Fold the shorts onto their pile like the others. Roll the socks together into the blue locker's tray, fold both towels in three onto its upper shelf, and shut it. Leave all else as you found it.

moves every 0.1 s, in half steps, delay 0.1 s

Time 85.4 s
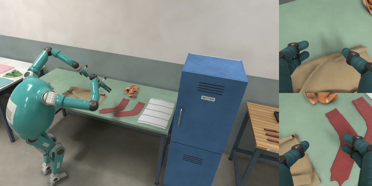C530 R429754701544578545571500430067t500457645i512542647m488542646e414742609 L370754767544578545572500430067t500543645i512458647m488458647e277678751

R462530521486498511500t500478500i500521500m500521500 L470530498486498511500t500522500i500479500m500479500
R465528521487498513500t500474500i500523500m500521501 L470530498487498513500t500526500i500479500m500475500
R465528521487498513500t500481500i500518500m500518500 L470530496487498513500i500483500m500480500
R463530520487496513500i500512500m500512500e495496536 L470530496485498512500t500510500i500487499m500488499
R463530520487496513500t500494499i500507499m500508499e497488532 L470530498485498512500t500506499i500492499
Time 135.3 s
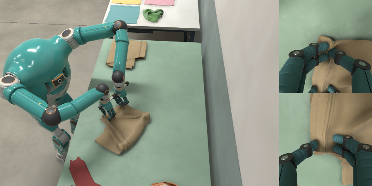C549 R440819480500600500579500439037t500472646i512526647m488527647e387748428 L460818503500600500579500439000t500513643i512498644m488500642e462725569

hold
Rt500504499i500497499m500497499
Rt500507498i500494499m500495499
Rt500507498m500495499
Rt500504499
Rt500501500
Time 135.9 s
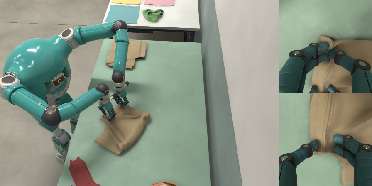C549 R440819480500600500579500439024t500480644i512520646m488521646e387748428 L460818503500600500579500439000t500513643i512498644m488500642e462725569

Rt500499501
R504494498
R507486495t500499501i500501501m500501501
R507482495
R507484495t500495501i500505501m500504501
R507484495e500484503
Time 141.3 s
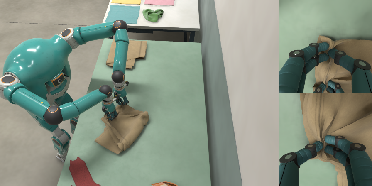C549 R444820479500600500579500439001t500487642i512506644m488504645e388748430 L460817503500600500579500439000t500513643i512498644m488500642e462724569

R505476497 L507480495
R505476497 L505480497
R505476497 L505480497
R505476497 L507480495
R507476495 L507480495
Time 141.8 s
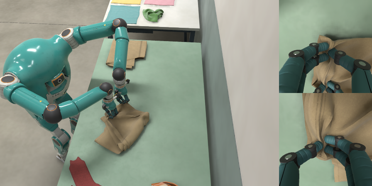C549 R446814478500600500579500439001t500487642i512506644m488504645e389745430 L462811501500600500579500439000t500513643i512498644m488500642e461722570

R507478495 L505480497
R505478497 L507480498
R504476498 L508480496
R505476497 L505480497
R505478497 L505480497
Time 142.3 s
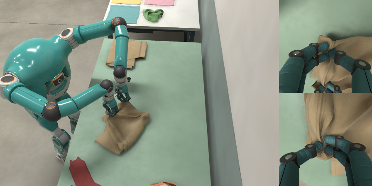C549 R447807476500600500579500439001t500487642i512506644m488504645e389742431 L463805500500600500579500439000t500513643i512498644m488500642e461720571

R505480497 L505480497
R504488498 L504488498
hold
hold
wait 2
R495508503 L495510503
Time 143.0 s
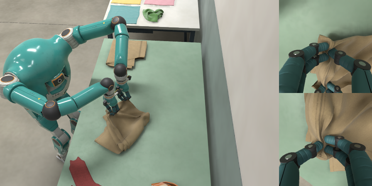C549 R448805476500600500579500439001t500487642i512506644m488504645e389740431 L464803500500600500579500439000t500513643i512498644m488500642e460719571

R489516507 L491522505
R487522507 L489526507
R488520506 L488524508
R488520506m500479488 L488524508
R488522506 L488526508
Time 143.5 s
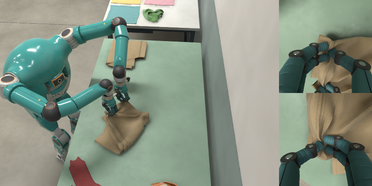C549 R445810478500600500579500439000t500488642i512504643m488504646e388743430 L461809502500600500579500439000t500513643i512498644m488500642e461721571

R488522508 L489526507
R488520508 L491524508
R487520507 L488524508
R487522507 L488526508
R488520506 L489526507
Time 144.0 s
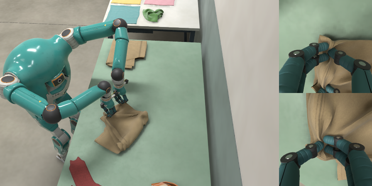C549 R442816480500600500579500439000t500488642i512504643m488504646e388746429 L458816504500600500579500439000t500513643i512498644m488500642e462724571

R489518507 L489522507
R493512505 L493514505
hold
hold
hold
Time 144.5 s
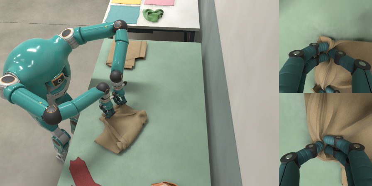C549 R440818481500600500579500439000t500488642i512504643m488504646e388747429 L457819505500600500579500439000t500513643i512498644m488500642e462725571

Rt500518491i500488494m500483491
Rt500502498i500505500m500501498
Rt500483503i500523503m500523501
Rt500477503i500527503m500524501
Rt500477503i500525502m500528501
Rt500488501m500516500
Ri500506500m500508500
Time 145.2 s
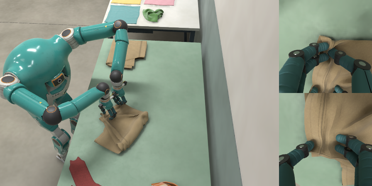C549 R440818481500600500579500439052t500465645i512533646m488533646e388747429 L457819505500600500579500439000t500513643i512498644m488500642e462725571

hold
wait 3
R505492497
R507488495
R505500497
R503516500
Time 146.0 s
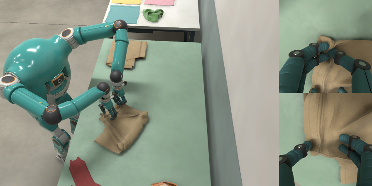C549 R441817480500600500579500439053t500464645i512534646m488534647e388747429 L457819505500600500579500439000t500513643i512498644m488500642e462725571

R500520500
R500516500
R500512500
R500510500
R500510500
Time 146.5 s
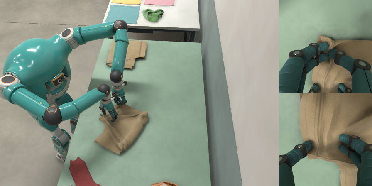C549 R441821480500600500579500439053t500464645i512534646m488534647e388749430 L457819505500600500579500439000t500513643i512498644m488500642e462725571

R500512500
hold
hold
Rt500504500i500496500m500496500
Rt500505500m500495500
Ri500496500
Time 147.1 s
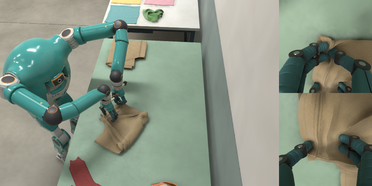C549 R442821480501600500579499439049t500466645i512533646m488533646e388749430 L457819505500600500579500439000t500513643i512498644m488500642e462725571

Rt500505500i500496501
Rt500505500i500496501m500496501
Rt500505500i500496500m500496500
Rt500505500i500495500m500496500
Rt500505500i500495500m500495500
Rt500505500i500495500
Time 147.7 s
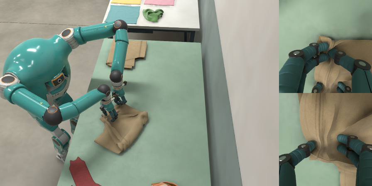C549 R442821480501600500579499439038t500474646i512529647m488530647e388749430 L457819505500600500579500439000t500513643i512498644m488500642e462725571

Rt500505500i500495500
Rt500506500i500495500m500495500
Rt500506500i500495500
Rt500506500i500499500m500495500
Rt500506500m500495500
Rt500507499m500495500
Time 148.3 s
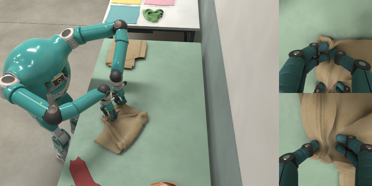C549 R442821480501600500579499439031t500480646i512529647m488528647e388749430 L457819505500600500579500439000t500513643i512498644m488500642e462725571

Rt500507499m500495500
Rt500507500i500499500m500499500
Rt500506500
Rt500506498i500495499m500494499
Rt500517491i500484496m500484496
Rt500526485i500476493m500475492
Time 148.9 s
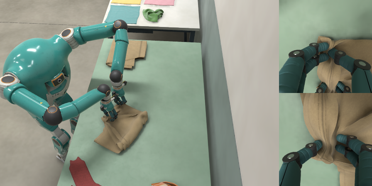C549 R442821480501600500579499439020t500489644i512526646m488524646e388749430 L457819505500600500579500439000t500513643i512498644m488500642e462725571

Rt500526484i500476492m500476491
Rt500520488i500479493m500480493
hold
hold
Rt500519489
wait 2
R498498499i500480493 L504492498
R503488497 L508484496e497488497
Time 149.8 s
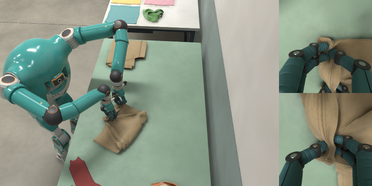C549 R442821480500600500579500439005t500496641i512520645m488518645e388749430 L457818504500600500579500439000t500513643i512498644m488500642e462725571

R504482495m500480492 L509478495
R504478495t500520488 L507478495
R507476495i500481493m500480492 L507478495
R508476496 L508480496
R508476496t500520488i500481493 L508480496
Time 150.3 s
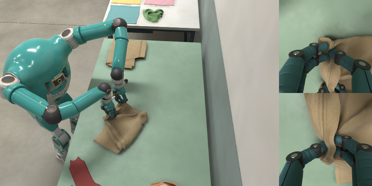C549 R443815479500600500579500439002t500498641i512518645m488516645e388746430 L459812503500600500579500439000t500513643i512498644m488500642e461722571

R505476497m500481492 L507478495
R504478495 L507480495
R507476495i500480492m500480492 L508480496
R508476496 L508480496
R505476497t500520487 L508480496
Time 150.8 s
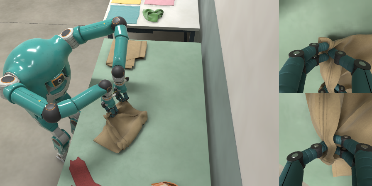C549 R445809478500600500579500439002t500498641i512518645m488516645e388743430 L461807502500600500579500439000t500513643i512498644m488500642e461720572

R505478497e499482502 L508480496
R505480497 L507480495
R503486497m500480492 L504488495
hold
L502500501
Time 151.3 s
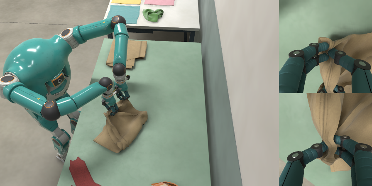C549 R446805477500600500579500439000t500499641i512516645m488515646e388740430 L462803501500600500579500439000t500513643i512498644m488500642e460719572

Rm500480491
R501498498t500520487 L503498500
R508486493500500497500 L509484492498500496500
R514470486497498495500 L518468484497498495500
R517462483495498493500i500481492 L522460482495496493500
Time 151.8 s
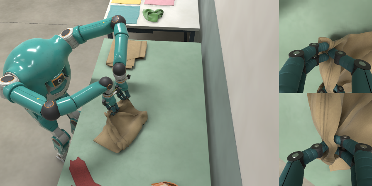C549 R448800475503600498580497440000t500499641i512516645m488515646e388738430 L465798499502600498580497440000t500513643i512498644m488500642e460718572

R518462484495496493500 L522460482495496493500
R517464485497496495500 L523460480497498495500
R515464484497498495500 L522462479497498495500
R517464483495498493500 L521462481495496493500e492482494
R518464484495496493500 L522460482495496493500e491480495
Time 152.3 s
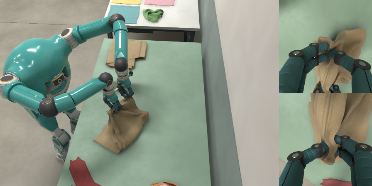C549 R453792471508600495581491442000t500499641i512516645m488515646e387733431 L471788494508600495581491442000t500513643i512498644m488500642e458714570

R518462484495496493500 L522460482497498495500
R517462483495498493500 L522460482495498493500
R514460483493498492500 L518458481495498491500
R509456482492498491500 L511454483493498489500
R508454481493498489500 L508452483493496489500
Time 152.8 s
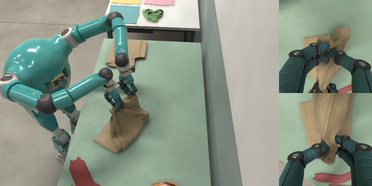C549 R457781466515598490581482444000t500500641i512516645m488515646e386727431 L476777489515598490581482444000t500513643i512499644m488500642e456710569

R509454482493498489500 L510452485493496489500
R509456482493498489500t500519488 L510454485493498489500
R509456482492498488500 L510454485493498489500
R508456483493498489500 L510452485493498487500
R508454483493498489500 L508452483493498487500e487476494
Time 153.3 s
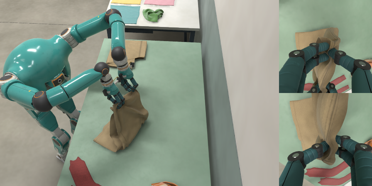C549 R460769461525596484580470448000t500500641i512517645m488515646e384721430 L478764484525595484580470448000t500513643i512499644m488500642e454705568

R509454482492498488500 L508452483493498489500e487478497
R507456482492498488500t500519488 L507452485493496489500e487480500
R501452486492498488500 L500452490492498488500e488480503
R493448489492498488500 L492448491491500485500
R486446492490500487500 L488446493491500485500
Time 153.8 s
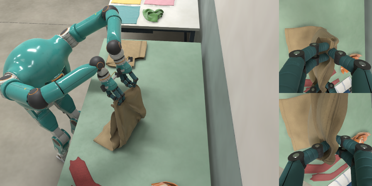C549 R462756457536591478577458452000t500500641i512517645m488516646e380714429 L479750480536591477576458451000t500513643i512499644m488500642e450699569

R483446492490500487500 L488444493491500485500
R486446492491500485500 L488446493491500485500
R488448490491500485500 L488446493491498485500
R488448490490500487500m500479490 L489446494491498485500
R486446492490500487500e474468497 L488446493491500485500
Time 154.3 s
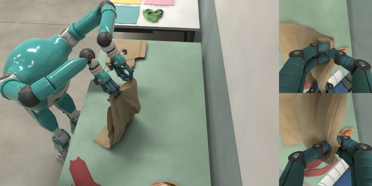C549 R459741455547583470570444456000t500501641i512517645m488516646e374708427 L476735478547583470570444456000t500513643i512499644m488500642e446693570

R486446492491500485500 L489446494491500485500
R486446492491500485500 L488446493490500487500e493492502
R489450491492502488500 L492448491492500488500e498498499
R493450489492500488500 L496448492493498487500e498498496
R493448489492500488500 L495448493493498487500e498498493
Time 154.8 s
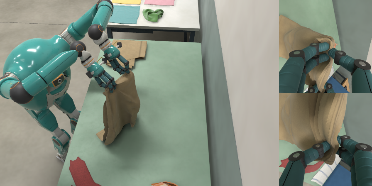C549 R456726452557574464562432461000t500502640i512517645m488516646e368701426 L473720475557574464562432461000t500513643i512499644m488500642e444691571

R492452491493500489500i500479491 L493452492493500489500e497496495
R492450491494500488500 L493450492493500489500e497496495
R493450489493500487500 L493450492493500487500e498498490
R493450489492500488500 L496452492493498487500e496496492
R493454489493500489500 L496452492493498489500
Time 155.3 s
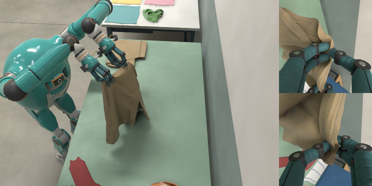C549 R455711449565564459554423466000t500502640i512517645m488516646e363696426 L471705473565563459554423466000t500513643i512499644m488500642e443690569

R495470493495500493500 L497468495495500493500
hold
hold
hold
hold
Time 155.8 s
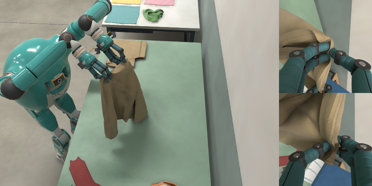C549 R454709449566562458552421467000t500502640i512517645m488516646e362695426 L471703472566562458552421467000t500513643i512499644m488500642e442689568

hold
hold
hold
hold
hold
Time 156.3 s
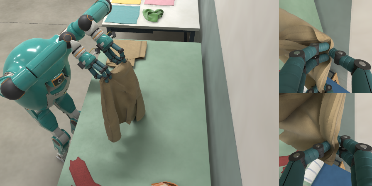C549 R454709449566562458552421467000t500502640i512517645m488516646e362695426 L471703472566562458552421467000t500513643i512499644m488500642e442689568

hold
hold
hold
hold
hold
